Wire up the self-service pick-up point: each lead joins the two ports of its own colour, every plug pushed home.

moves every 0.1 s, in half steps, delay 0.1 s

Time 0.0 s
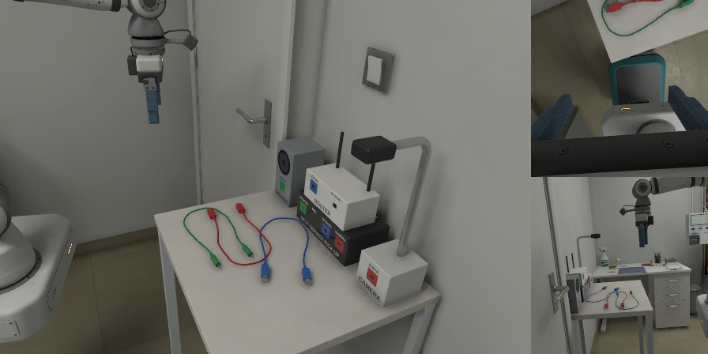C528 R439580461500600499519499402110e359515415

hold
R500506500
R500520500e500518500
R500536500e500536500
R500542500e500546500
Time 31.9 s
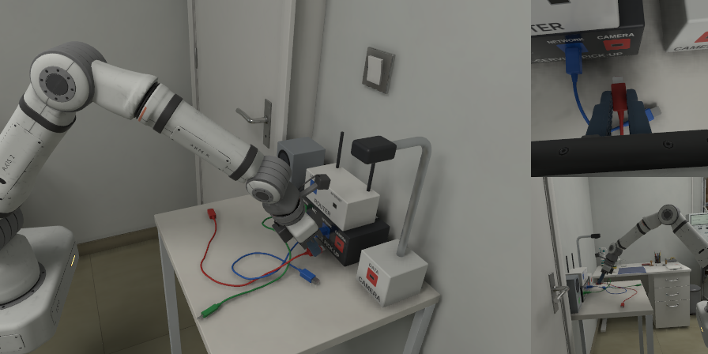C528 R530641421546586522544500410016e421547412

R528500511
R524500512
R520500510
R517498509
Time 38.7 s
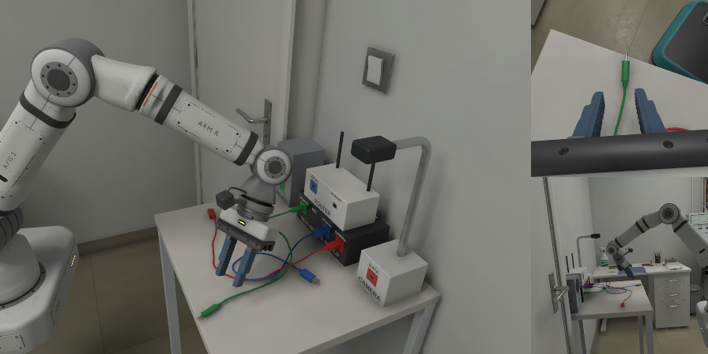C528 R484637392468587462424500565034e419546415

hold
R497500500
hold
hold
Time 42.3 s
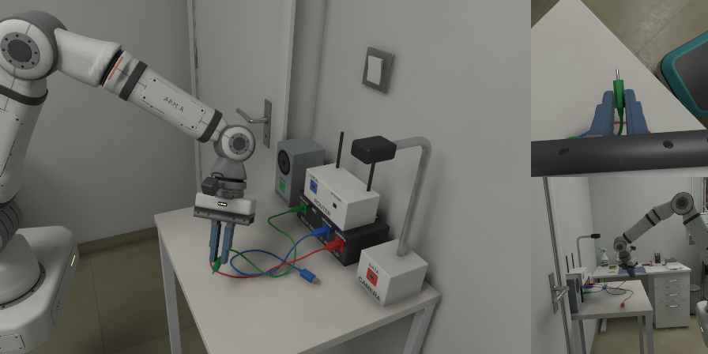C528 R480633402491590457402500520011e403536420

R508488550500462500500
R508488550500462500500
R509490551498460501500
R509490551497460500500
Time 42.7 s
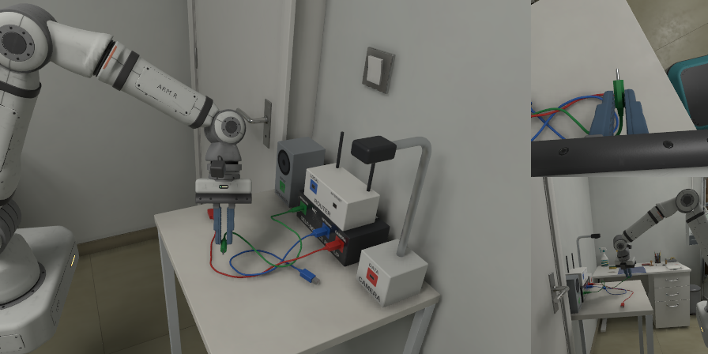C528 R481630411502590456400500495011e398534423

R509492551499462498500
R509494551500462500500
R509494551500460500500
R509496551499460498500
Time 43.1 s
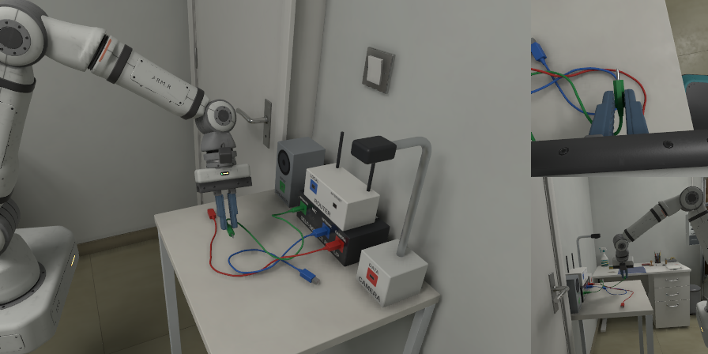C528 R484628423516589457407500464011e395533426

R509496551499462498500
R509498551499462498500
R509498551499462498500
R509500551500460500500
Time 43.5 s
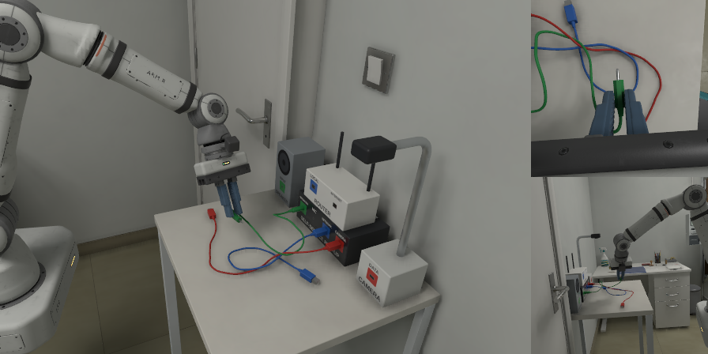C528 R486628434529588463421500439011e392532428

R512500552500460500500
R512500552500462497500
R509502551500462497500
R509504551499460498500
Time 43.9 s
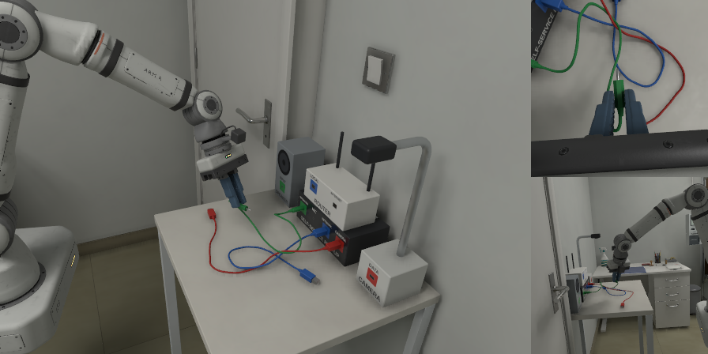C528 R488628445539588472441500419011e390531429

R512504552499460498500
R512506552500462497500
R509506551502462499500
R509508551500460500500
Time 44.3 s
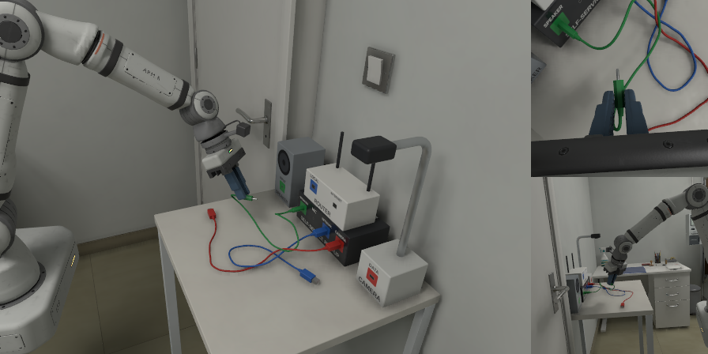C528 R490629456546587484467500406011e390531430

R513510550499460498500
R513512550500462497500
R512512549502462499500
R511514547502460499500
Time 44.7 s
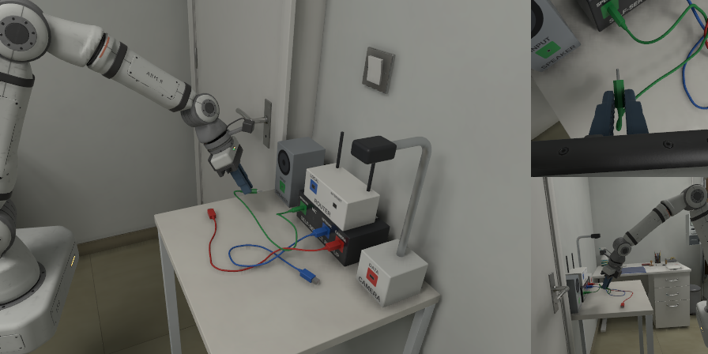C528 R493631467550587497495500400011e392532432

R512518546500460497500
R514522545500462497500
R514526542502462499500
R514530535502464499500
